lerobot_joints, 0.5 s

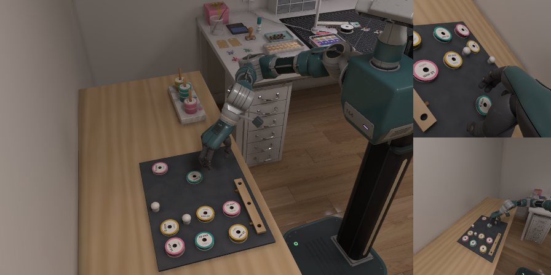R joints 54 52 -56 122 48 -76 43, 513 -119 111, 1 0 -100, 95 30 1, 62, tips 15 8 124, 23 85 125, 7 85 125, -10 40 66, -22 39 59. Torso joints 655. Base. Camera 825 700 948, -25 -72 -64, -94 34 -3
{"j1.pos": 53.7, "j2.pos": 52.3, "j3.pos": -55.9, "j4.pos": 121.5, "j5.pos": 48.1, "j6.pos": -76.4, "j7.pos": 42.6, "grip.pos": 65, "thumb_x.pos": 14.9, "thumb_y.pos": 8.1, "thumb_z.pos": 124.2, "index_x.pos": 23.3, "index_y.pos": 85.1, "index_z.pos": 125.0, "middle_x.pos": 6.6, "middle_y.pos": 85.4, "middle_z.pos": 125.4, "ring_x.pos": -9.8, "ring_y.pos": 39.8, "ring_z.pos": 66.0, "little_x.pos": -21.6, "little_y.pos": 39.4, "little_z.pos": 59.0, "t1.pos": 655.5, "forward.pos": 0.0, "left.pos": 0.0, "turn_left.pos": 0.0}

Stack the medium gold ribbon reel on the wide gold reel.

{"j1.pos": 55.8, "j2.pos": 31.9, "j3.pos": -62.6, "j4.pos": 113.3, "j5.pos": 39.0, "j6.pos": -80.6, "j7.pos": 45.0, "grip.pos": 65, "thumb_x.pos": 15.0, "thumb_y.pos": 8.2, "thumb_z.pos": 124.2, "index_x.pos": 23.3, "index_y.pos": 85.1, "index_z.pos": 125.0, "middle_x.pos": 6.5, "middle_y.pos": 85.6, "middle_z.pos": 125.4, "ring_x.pos": -9.9, "ring_y.pos": 39.8, "ring_z.pos": 66.0, "little_x.pos": -21.4, "little_y.pos": 39.3, "little_z.pos": 58.4, "t1.pos": 655.6, "forward.pos": 0.0, "left.pos": -0.2, "turn_left.pos": 0.0}
